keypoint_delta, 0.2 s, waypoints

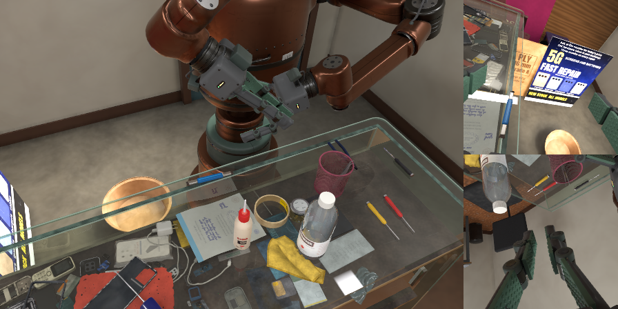R 113 488 581, 77 63 -8, 10 0 100, 17. L 22 618 730, -91 36 -19, -25 -12 96, 138. Camera 814, 2 72 69, 100 -3 0

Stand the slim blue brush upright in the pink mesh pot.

R500500501 L496534497508540486525517489
